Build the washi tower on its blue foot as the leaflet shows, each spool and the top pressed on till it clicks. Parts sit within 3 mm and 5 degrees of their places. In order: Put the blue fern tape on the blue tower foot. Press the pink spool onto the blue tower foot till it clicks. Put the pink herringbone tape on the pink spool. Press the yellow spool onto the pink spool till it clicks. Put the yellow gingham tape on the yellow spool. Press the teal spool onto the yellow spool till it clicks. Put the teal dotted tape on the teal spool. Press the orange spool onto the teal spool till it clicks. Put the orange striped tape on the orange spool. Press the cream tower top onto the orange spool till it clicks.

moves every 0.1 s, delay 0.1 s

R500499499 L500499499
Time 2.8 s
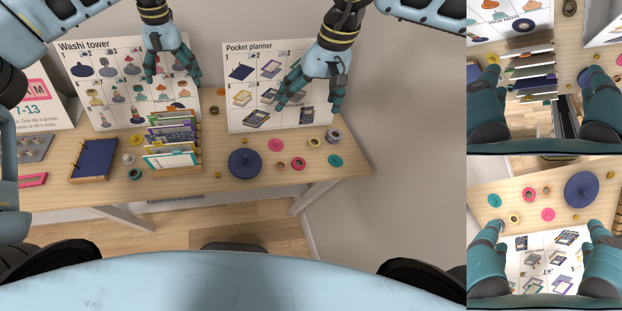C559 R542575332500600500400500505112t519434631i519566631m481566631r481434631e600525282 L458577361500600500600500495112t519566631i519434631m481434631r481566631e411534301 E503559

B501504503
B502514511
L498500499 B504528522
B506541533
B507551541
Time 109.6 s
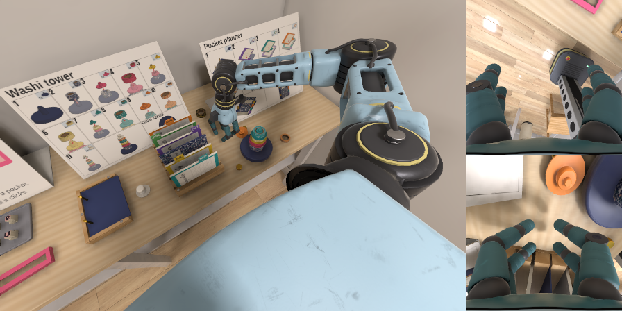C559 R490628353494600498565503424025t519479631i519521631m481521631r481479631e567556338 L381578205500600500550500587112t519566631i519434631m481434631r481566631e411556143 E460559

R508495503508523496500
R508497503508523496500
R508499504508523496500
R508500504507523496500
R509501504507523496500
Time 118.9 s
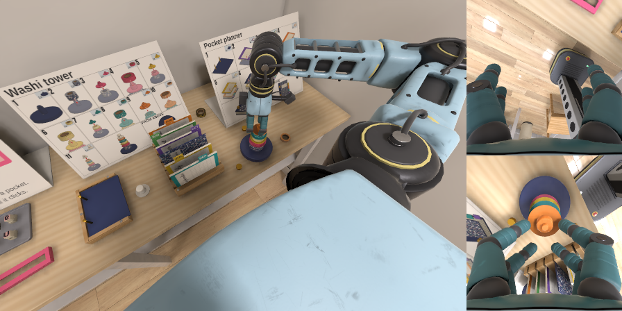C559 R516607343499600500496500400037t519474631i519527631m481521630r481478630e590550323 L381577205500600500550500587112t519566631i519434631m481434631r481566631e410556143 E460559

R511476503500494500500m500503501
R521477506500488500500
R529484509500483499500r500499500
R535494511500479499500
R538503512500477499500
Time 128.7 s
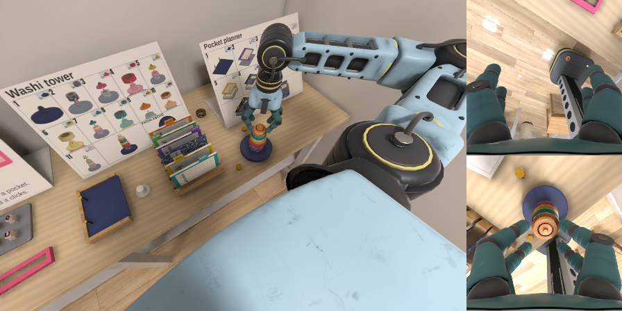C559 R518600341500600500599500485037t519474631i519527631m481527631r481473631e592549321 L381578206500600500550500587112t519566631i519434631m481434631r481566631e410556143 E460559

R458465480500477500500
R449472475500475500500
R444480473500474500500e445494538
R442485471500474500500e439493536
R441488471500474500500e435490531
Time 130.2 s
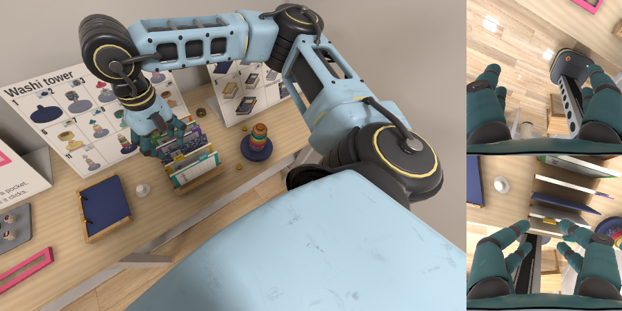C559 R453590311501600500564499577037t519474631i519527631m481527631r481473631e522545341 L381577205500600500550500587112t519566631i519434631m481434631r481566631e411556143 E460559

R445525474500474502500
R451533476500474502500
R457543480500474502500
R468552485500474502500
R478559490500474502500
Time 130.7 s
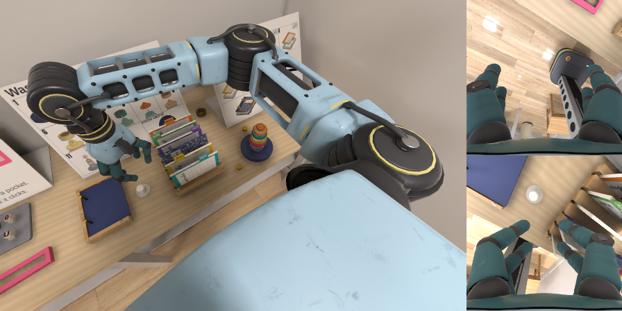C559 R434604302501600500533500594037t519474631i519527631m481527631r481473631e504551332 L381577205500600500550500587112t519566631i519434631m481434631r481566631e411556144 E460559

R488560494500476502500
R495557497500478502500
R499547499500483501500
R501536500500488501500
R501523501
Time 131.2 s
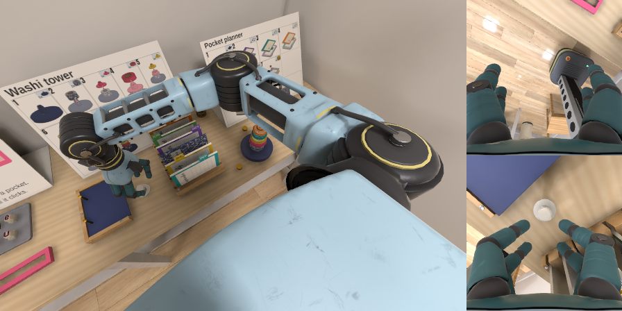C559 R430624300501600500507500600037t519474631i519527631m481527631r481473631e500560329 L381577205500600500550500587112t519566631i519434631m481434631r481566631e411556143 E460559

hold
hold
hold
hold
hold
R502509500
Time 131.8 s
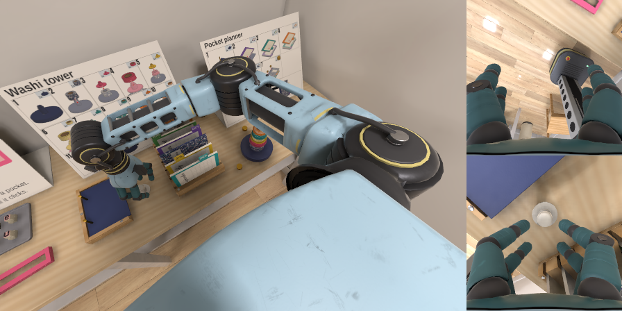C559 R430627300500600500504500600037t519474631i519527631m481527631r481473631e501561329 L381577205500600500550500587112t519566631i519434631m481434631r481566631e411556143 E460559

R503518500501499501500
R503520500
R502516500t500505500i500495500m500495500r500506500
R502511500500500500500
R501508500i500495500m500495500r500506500
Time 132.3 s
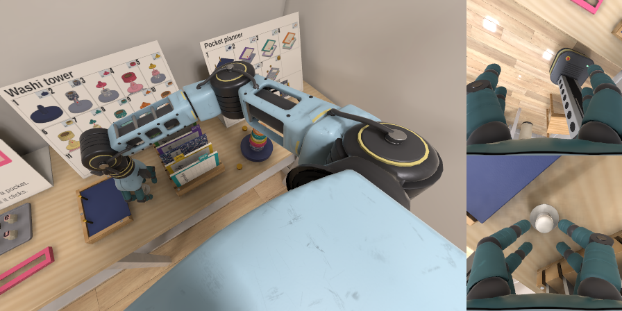C559 R430633301500600500503500600031t519477631i519524631m481524631r481477631e501564329 L381577205500600500550500587112t519566631i519434631m481434631r481566631e411556143 E460559

R501505500t500504500i500495500m500495500r500506500
Rt500504500i500495500m500495500r500506500
Rt500504500i500495500m500495500r500506500
Rt500504500i500495500m500495500r500506500
Rt500504500i500495500m500495500r500506500
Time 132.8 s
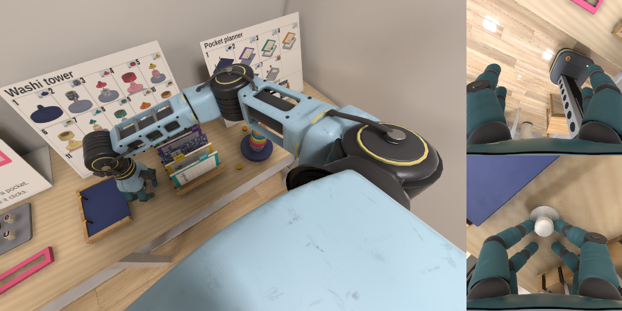C559 R430635301500600500503500600019t519482631i519518631m481517631r481485631e500564328 L381577205500600500550500587112t519566631i519434631m481434631r481566631e411556143 E460559

Rt500499500i500499500m500495500r500505500
Rt500499500m500495500
Rt500504499i500493498m500495498r500506498
Rt500511496i500484494m500487494r500514493
Rt500517493i500476489m500480489r500521488
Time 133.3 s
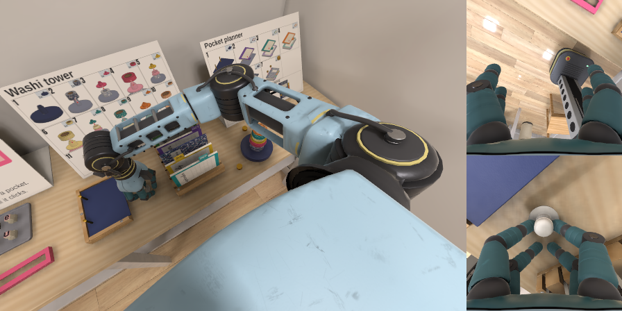C559 R430635301500600500503500600015t519484631i519515631m481509630r481493630e500564328 L381577205500600500550500587112t519566631i519434631m481434631r481566631e411556143 E460559

R502498500t500516493i500476488m500482490r500518489
R502490500
R502479500r500516491
R501464500
R501451499
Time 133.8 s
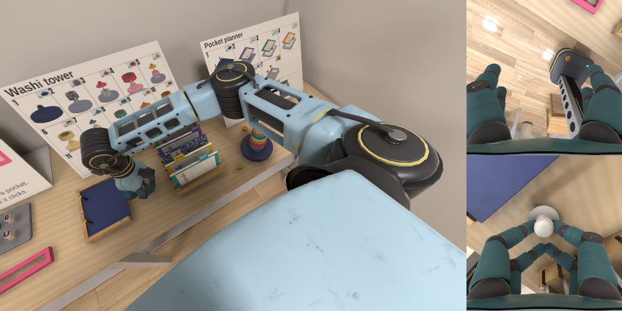C559 R431630301500600500503500600013t519485630i519514630m481507628r481496628e501562329 L381577205500600500550500587112t519566631i519434631m481434631r481566631e411556143 E460559

R502439500
R504432500
R510430503
R519432507
R533442513
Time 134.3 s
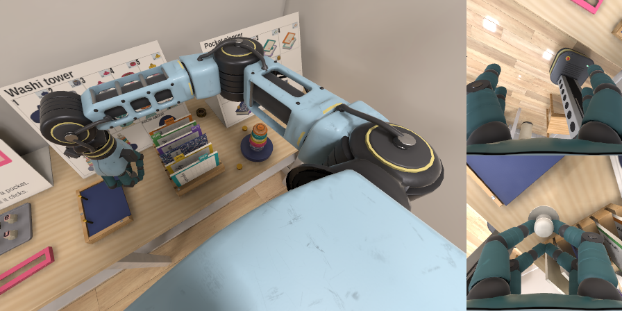C559 R433605301499600500503500600013t519485630i519514630m481507628r481496628e503551332 L381577205500600500550500587112t519566631i519434631m481434631r481566631e411556144 E460559

R547455520
R558472525
R565485528
R568495529
R569500529e571501516
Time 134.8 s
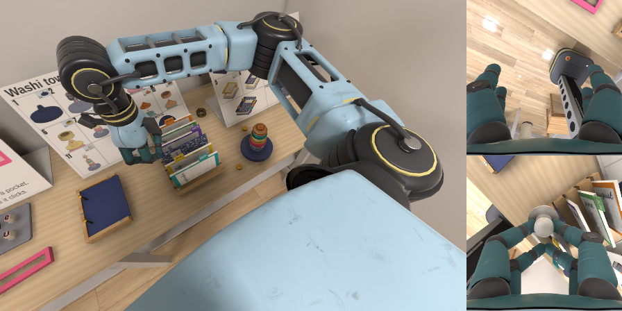C559 R453593310499600500503500600013t519485630i519514630m481507628r481496628e523547341 L381577205500600500550500587112t519566631i519434631m481434631r481566631e411556143 E460559

R569502529e573501510
R570503529
R570503529
R570503529
R570503530
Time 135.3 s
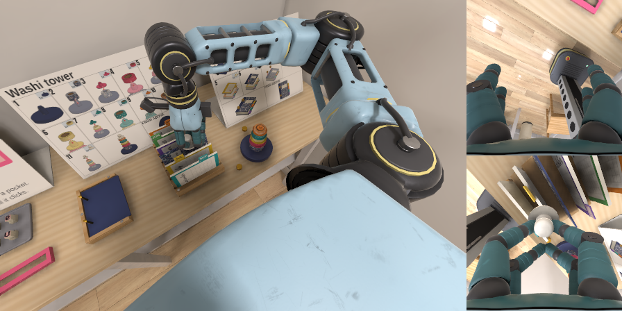C559 R479594322499600500503500600013t519485630i519514630m481507628r481496628e553548343 L381578205500600500550500587112t519566631i519434631m481434631r481566631e411556143 E460559

R570504529
R570504529
R570504529
R570504529
R569506528
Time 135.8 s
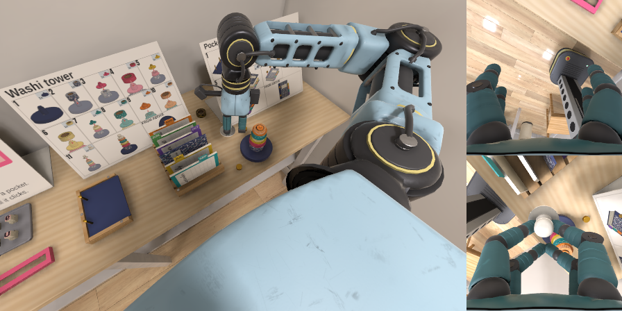C559 R505596333499600500503500600013t519485630i519514630m481507628r481496628e581549330 L381578205500600500550500587112t519566631i519434631m481434631r481566631e411556143 E460559

R562509525
R553512522
R538515516
R525515510
R513512505
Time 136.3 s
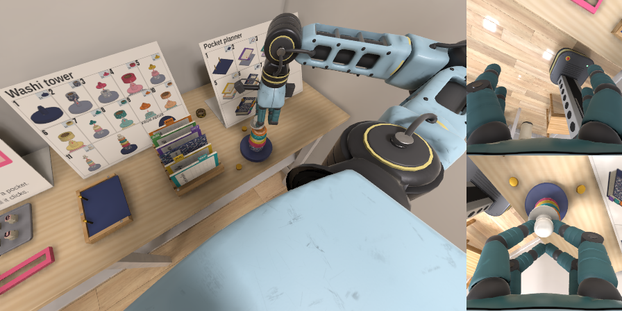C559 R523600342499600500503500600013t519485630i519514630m481507628r481496628e596548316 L381577206500600500550500587112t519566631i519434631m481434631r481566631e410556143 E460559

hold
hold
hold
hold
R501501499
R500502499
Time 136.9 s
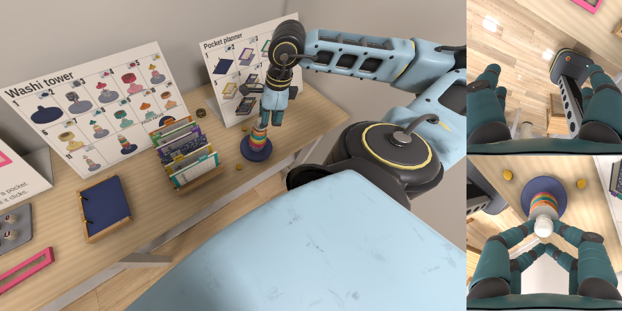C559 R525602342500600500503500600013t519485630i519514630m481507628r481496628e596548315 L381578206500600500550500587112t519566631i519434631m481434631r481566631e410556143 E460559

R500503499
R500504499
R500505499
R501506499
hold
